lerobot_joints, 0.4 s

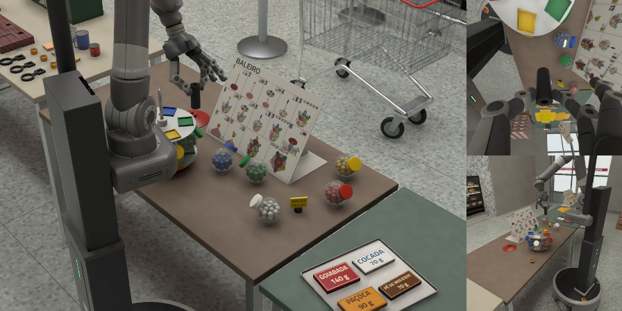R joints -37 8 15 123 -47 80 34, 351 211 378, 11 -41 -90, 99 17 4, 24, tips 0 -25 176, 30 94 176, 0 22 178, -30 95 176. Torso joints 891. Base. Camera -460 -1587 1493, 38 72 -58, 88 -47 -1
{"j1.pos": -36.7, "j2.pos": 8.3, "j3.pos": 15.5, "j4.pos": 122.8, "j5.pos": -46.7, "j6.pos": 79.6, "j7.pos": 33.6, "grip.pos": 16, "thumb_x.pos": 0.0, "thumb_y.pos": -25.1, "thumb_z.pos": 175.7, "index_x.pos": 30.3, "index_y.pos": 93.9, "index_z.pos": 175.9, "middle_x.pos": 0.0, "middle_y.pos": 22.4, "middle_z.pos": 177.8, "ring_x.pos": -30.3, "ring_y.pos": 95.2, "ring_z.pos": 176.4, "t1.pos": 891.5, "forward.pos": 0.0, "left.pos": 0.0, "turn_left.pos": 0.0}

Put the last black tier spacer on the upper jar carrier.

{"j1.pos": -43.8, "j2.pos": 12.7, "j3.pos": 20.0, "j4.pos": 109.6, "j5.pos": -49.2, "j6.pos": 94.8, "j7.pos": 34.2, "grip.pos": 6, "thumb_x.pos": 0.0, "thumb_y.pos": -10.5, "thumb_z.pos": 170.2, "index_x.pos": 30.3, "index_y.pos": 94.0, "index_z.pos": 175.8, "middle_x.pos": 0.0, "middle_y.pos": 0.5, "middle_z.pos": 169.2, "ring_x.pos": -30.3, "ring_y.pos": 94.9, "ring_z.pos": 176.6, "t1.pos": 891.4, "forward.pos": 0.0, "left.pos": 0.0, "turn_left.pos": 0.0}
